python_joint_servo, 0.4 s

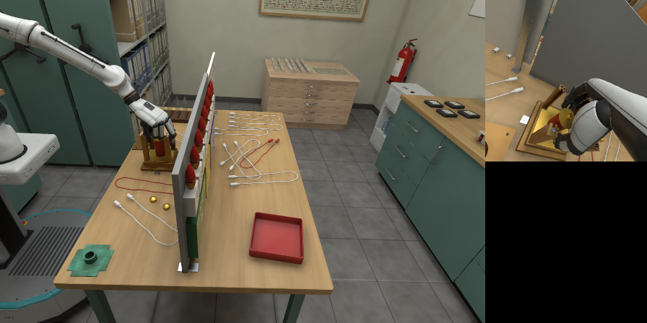R joints -8 16 106 -35 29 35, 691 64 115, -2 1 -100, 98 -21 -2, 64, tips 21 23 177, 34 109 178, 9 109 178, -14 57 94, -30 55 85. Torso joints 471. Base. Camera 993 -990 753, 5 82 -57, 100 -2 6
arm.servo_j([-0.138, 0.287, 1.858, -0.617, 0.512, 0.606])
arm.gripper.move(0.064)
arm.move_thumb(0.021, 0.023, 0.177)
arm.move_index(0.034, 0.109, 0.178)
arm.move_middle(0.009, 0.109, 0.178)
arm.move_ring(-0.014, 0.057, 0.094)
arm.move_little(-0.030, 0.055, 0.085)
torso.move(0.471)
base.move(0.000, 0.000, 0.000)

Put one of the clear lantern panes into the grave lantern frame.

arm.servo_j([-0.143, 0.209, 1.772, -0.549, 0.687, 0.427])
arm.move_thumb(0.021, 0.024, 0.177)
arm.move_index(0.034, 0.108, 0.178)
arm.move_middle(0.009, 0.108, 0.177)
arm.move_ring(-0.014, 0.058, 0.093)
